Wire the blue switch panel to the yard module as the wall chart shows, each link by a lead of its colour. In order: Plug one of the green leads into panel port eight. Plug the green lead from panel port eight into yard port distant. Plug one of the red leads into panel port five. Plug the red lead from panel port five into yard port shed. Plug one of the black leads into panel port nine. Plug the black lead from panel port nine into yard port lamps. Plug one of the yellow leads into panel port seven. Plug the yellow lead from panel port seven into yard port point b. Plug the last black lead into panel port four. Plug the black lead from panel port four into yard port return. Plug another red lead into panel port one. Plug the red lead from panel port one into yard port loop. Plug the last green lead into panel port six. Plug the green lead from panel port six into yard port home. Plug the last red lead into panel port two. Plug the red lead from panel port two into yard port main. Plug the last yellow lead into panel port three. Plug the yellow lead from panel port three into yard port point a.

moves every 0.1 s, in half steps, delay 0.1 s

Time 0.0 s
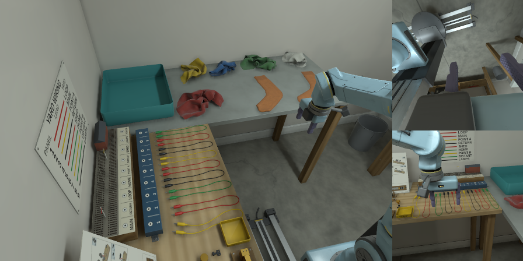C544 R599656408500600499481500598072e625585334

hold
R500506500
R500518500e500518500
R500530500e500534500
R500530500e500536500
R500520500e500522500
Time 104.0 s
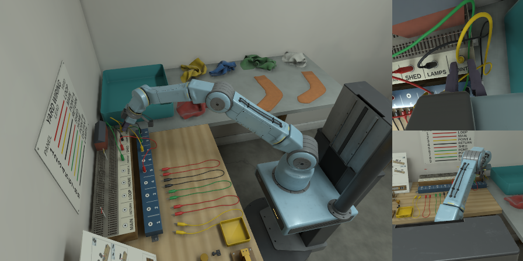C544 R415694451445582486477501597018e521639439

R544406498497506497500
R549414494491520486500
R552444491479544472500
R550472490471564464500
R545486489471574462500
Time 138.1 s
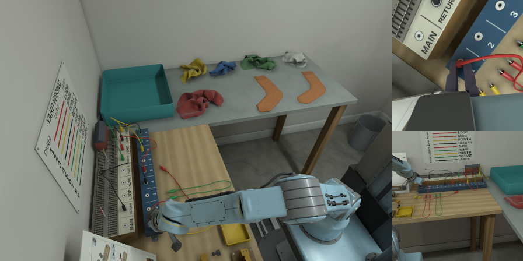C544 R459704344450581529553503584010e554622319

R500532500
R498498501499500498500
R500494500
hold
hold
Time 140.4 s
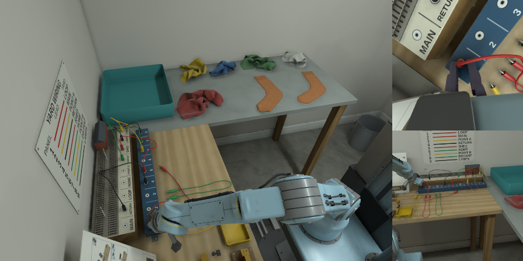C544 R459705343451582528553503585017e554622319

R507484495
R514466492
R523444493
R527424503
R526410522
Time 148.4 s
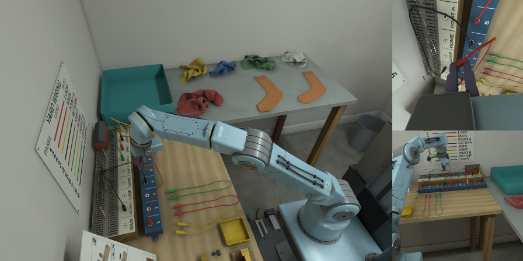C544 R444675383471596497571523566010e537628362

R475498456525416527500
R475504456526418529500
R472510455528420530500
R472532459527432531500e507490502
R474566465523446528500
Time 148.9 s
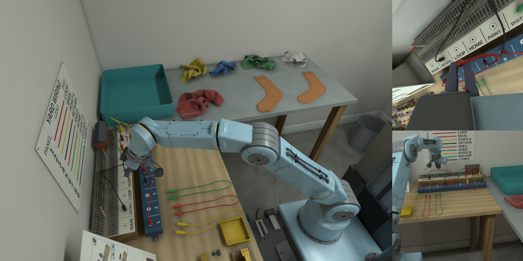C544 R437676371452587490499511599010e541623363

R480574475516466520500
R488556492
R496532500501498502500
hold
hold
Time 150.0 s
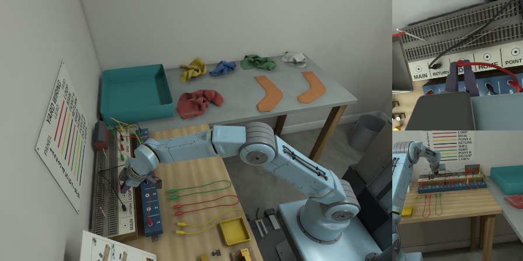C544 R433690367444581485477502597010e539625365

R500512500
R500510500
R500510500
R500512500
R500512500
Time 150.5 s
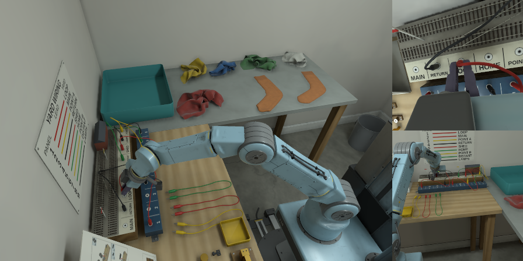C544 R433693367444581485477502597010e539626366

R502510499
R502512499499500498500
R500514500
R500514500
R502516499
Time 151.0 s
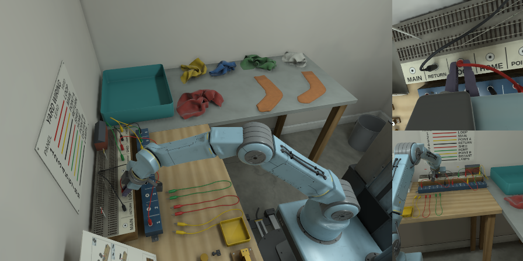C544 R433695367443581485477502597010e538627366

R502520499
R502522499
R502524499
R502524499
R502528499
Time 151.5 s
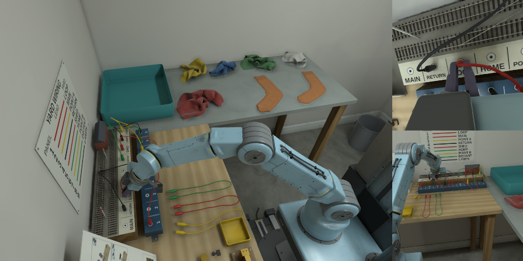C544 R433696367443581485477501597010e538627366

R502532499
R498502501499500498500
R500502500
hold
hold
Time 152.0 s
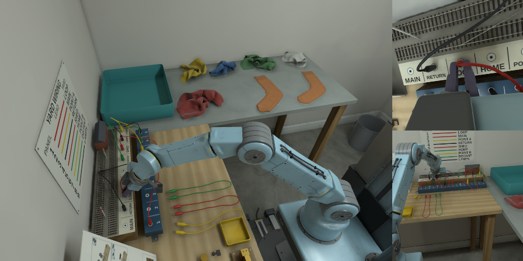C544 R433696367442580485477502597010e538627367

hold
hold
R500502500499500496510
R502502499499500496507
hold
hold
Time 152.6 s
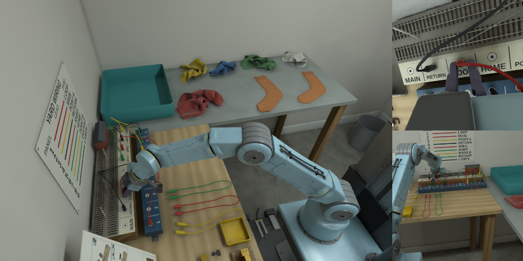C544 R434697367444581485477503597018e538627367

R501498502
R506492500
R513480501
R525458503
R533440507
R538420511499502498500
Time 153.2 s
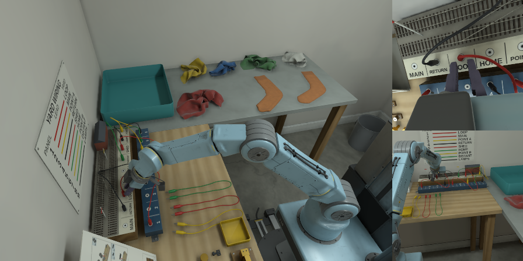C544 R437690367444581485477503597018e544621367

R540410515498508494500
R547426516488526481500
R549456516477548468500
R547478516473564463500
R542490516474572465500
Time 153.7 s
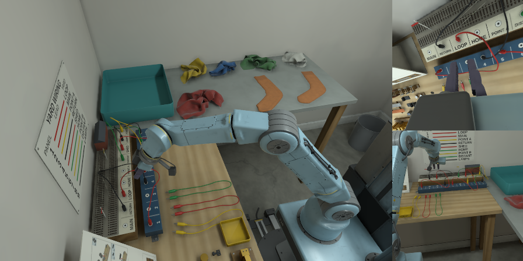C544 R450673372454588488504515599018e552613361

R540496515475578467500
R538500516477580468500
R540502515479582472500
R541502517481584477500
R541500519482586486500
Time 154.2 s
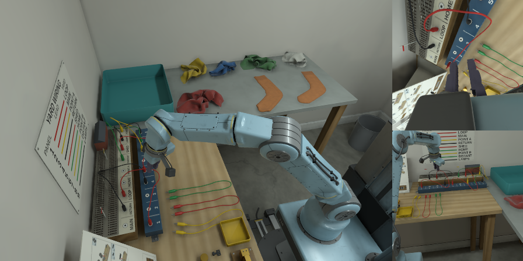C544 R461671376475597494574523563018e551613355

R541500519482586492500
R541500519481586494500
R544500520480586497500
R544500520479586501500
R544502520478586504500
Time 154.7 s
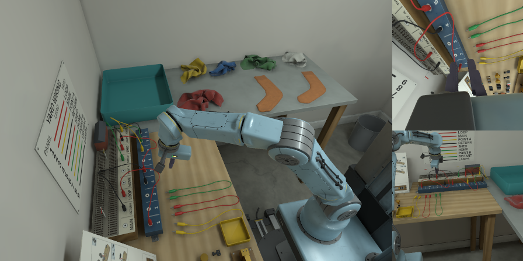C544 R471671381477597495597522493018e557609351

R541510519474584510500e535478478
R541516517470580518500e540476481
R535524514468578523500
R526532512467572525500
R514538508467562525500
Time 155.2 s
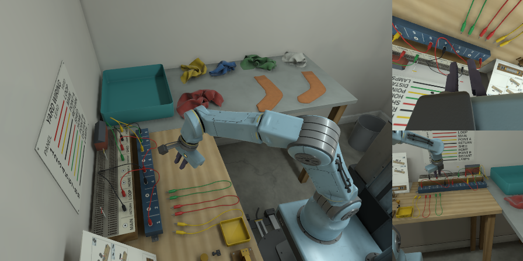C544 R483676385459591493554518418018e568602346

R508540505467552525500
R505540502471540526500
R502536499479524525500
R499534498484514525500
R499538498486510525500
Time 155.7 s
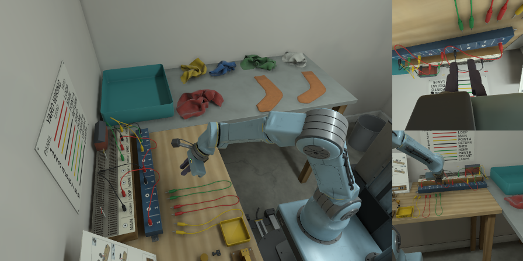C544 R484686386436577490517502402018e570601351

R499548498490506525500e465520503
R497556497495502526500e441538480
R496556500498500524500e437544481
R496546501499500515500e454534498
R499534503500500506500e470522505
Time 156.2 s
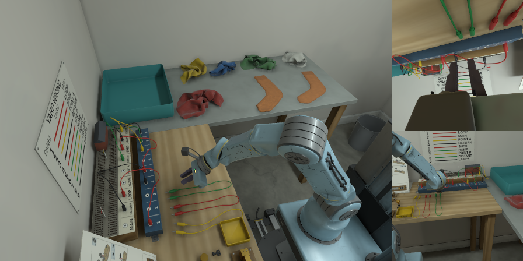C544 R484700386421560489513499401018e557609350

R500518500e486510503
hold
hold
R481510496499494503500
R465524492497488503500
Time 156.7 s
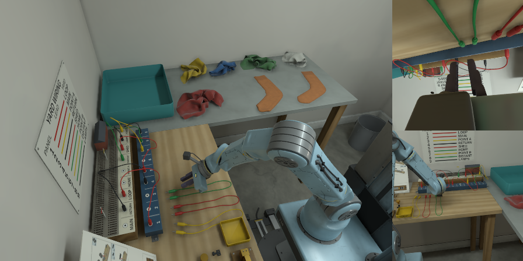C544 R483703386420559489514499401018e554611351

R453538490497486503500
R455540489499488503500
R467536491
R483522496
R493510498
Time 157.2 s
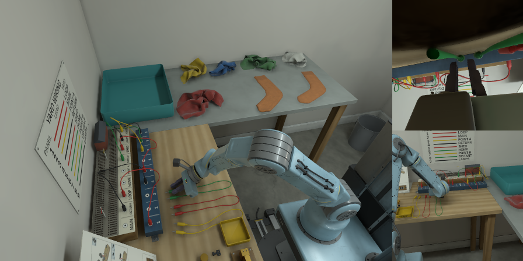C544 R473712384420557480523498403018e544621352

R498504501498500501483
R500500500
R500500500500500500500
R500500500
hold
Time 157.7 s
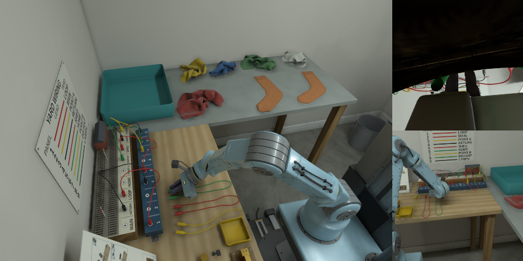C544 R472713383420556480523498403011e543621352

hold
R501498502
R498486507
R495470515501500497500
R489450528504500488500
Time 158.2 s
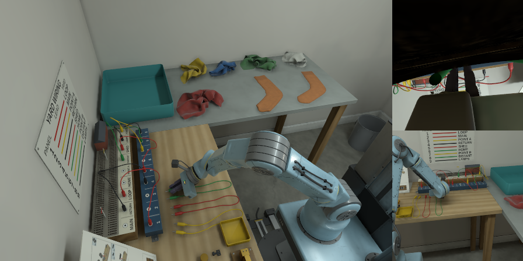C544 R472712384420556480523498403010e544620352

R484438536506500476500
R482442537511498468500e523478500
R482456530517494466500e504498483
R481468524526486467500e490510478
R480468527535476468500
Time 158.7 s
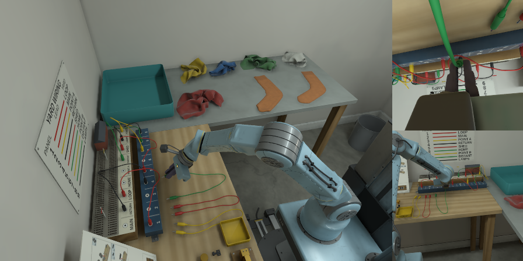C544 R468698393437576485527502404010e549616352

R478470526541464467500
R478474526544452468500
R479474525540444470500
R478474527538436471500
R474474527536428476500
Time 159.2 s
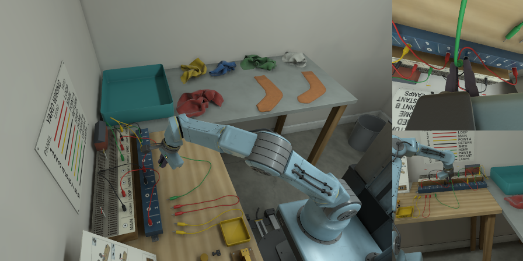C544 R462690400466594497567522429010e541623354

R472470528532424482500
R471470530530420489500
R466472530528418494500
R463476527529418498500
R460478524531420503500
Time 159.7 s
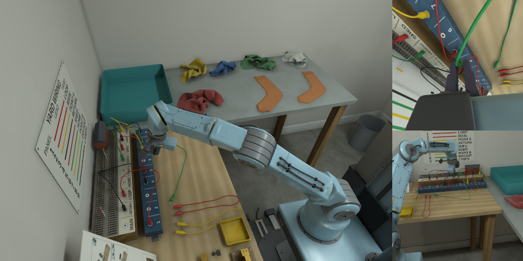C544 R455683407476597504597524492010e537628364

R460484519537424507500
R460492519541428512500
R463508516545434513500
R469528514551438511500
R479554506546450508500
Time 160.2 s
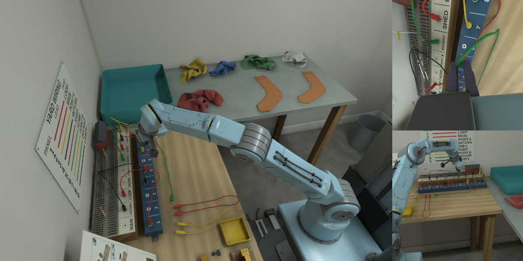C544 R444680413462591518575519563010e537629368

R490578502534466506500
R498576501521482505500
R499556498
R502530499
hold
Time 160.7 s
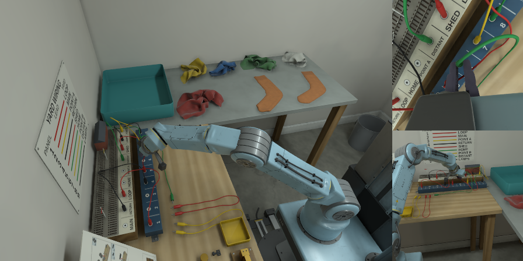C544 R441697414451582529553501585010e536630365

hold
hold
R500502500
R500506500
R500510500
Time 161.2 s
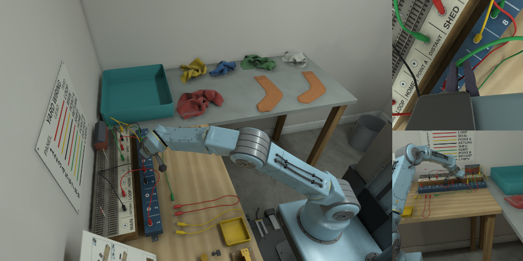C544 R441698414451582529553501585010e535630365

R500510500
R501510502
R503510501
R502510499
R499510498
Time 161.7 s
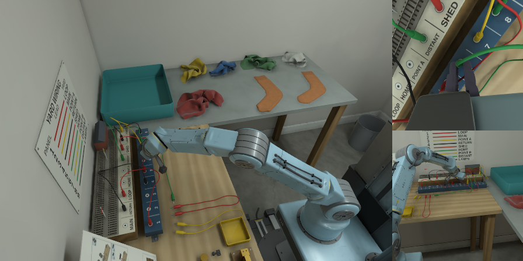C544 R441701414451582529553501585010e535631365

R497510499
R500512500
R501514502
R501514502
R501518502
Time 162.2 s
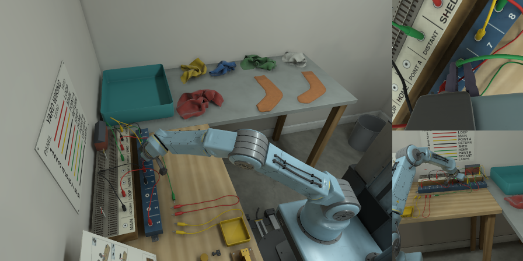C544 R441703414451582529553502585010e535632365

R501518502
R501520502
R501524502
R501528502
R501530502
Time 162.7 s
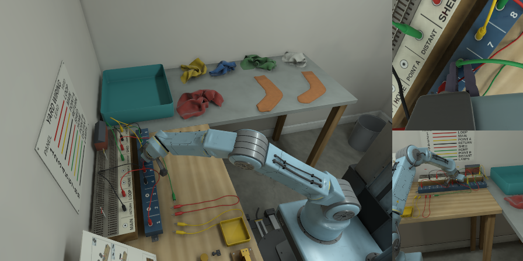C544 R441704414450581530553502585010e534632365

R501528502
R501532502
R501534502
R498502501499500498500
R499502503497500497500
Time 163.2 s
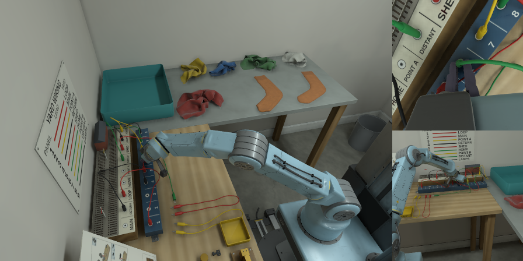C544 R441705414449581530553501585010e534632365

hold
hold
hold
hold
R501504502499500498510
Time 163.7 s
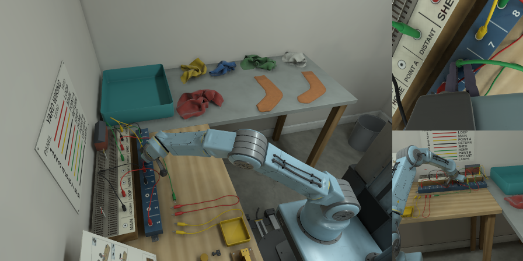C544 R441705414450582529553502585010e534632366

R501504502499500498507
hold
hold
R503498501
R505490496
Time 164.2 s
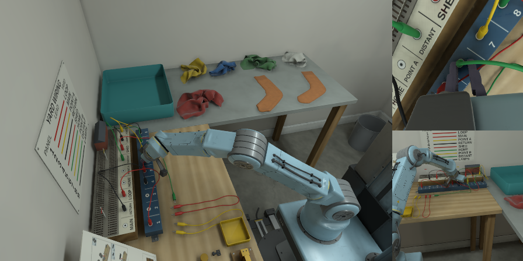C544 R441705414451582529553502585018e534632366

R514476491
R522452485
R530432482
R534416483
R536410482495502498500
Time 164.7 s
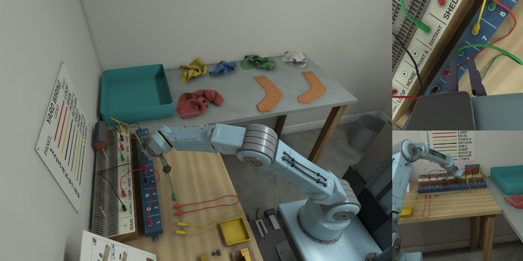C544 R448691410451582529553502585018e542622362

R537428480478508493500
R538452475461514487500
R536474476453520484500
R532486473452526480500
R535494468453534473500
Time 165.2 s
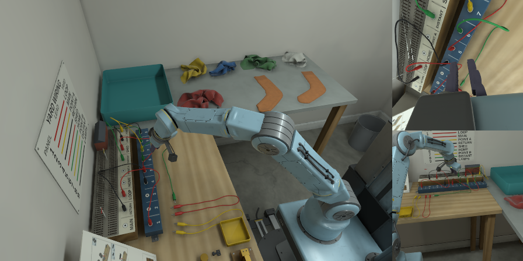C544 R457679404461592510564519575018e549615365

R540500464456540469500
R546502459460548473500
R551502455459556477500
R549506456456552480500
R543514462453546484500
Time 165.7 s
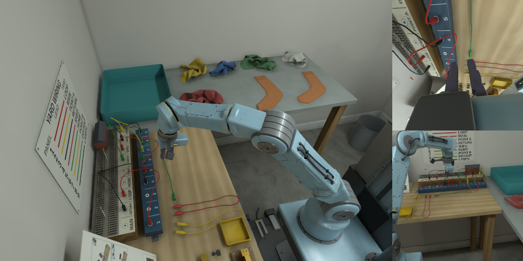C544 R470678392483596480594522526018e550614365

R532520473451536482500
R522526479450528481500
R512536487450522476500
R510538492452514475500
R502542495454508479500
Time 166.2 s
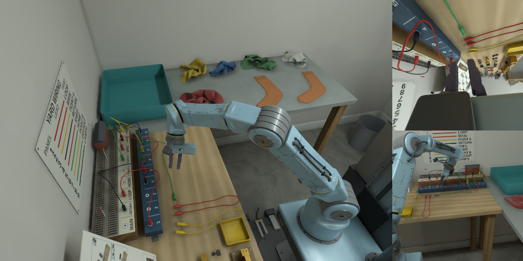C544 R476684387490584446599509496018e548617372

R499548496454504485500
R497556499457502495500
R497558499464500501500
R497552499477500502500
R497536499492500501500
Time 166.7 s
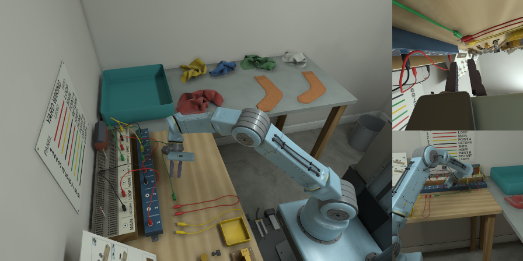C544 R475699387494558419600499492018e539632388

R499516498
hold
R500500500500500500500
hold
R499502498500500500506
R498510490
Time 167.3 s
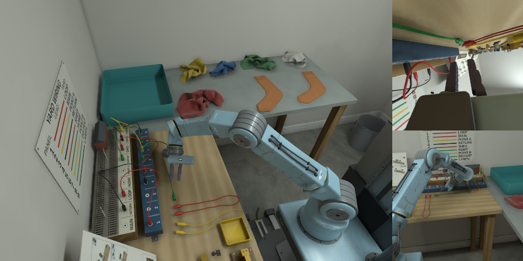C544 R475701386494557418600499492018e538634389

R495520476
R495532464498502501500
R494538457
R495538464
R496532472e483514479
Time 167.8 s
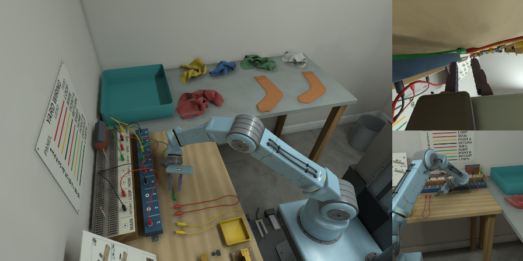C544 R474709377493556418600499491024e535636384

R498524484
R500514489
R499506496
R500502500500500500477
R500500500
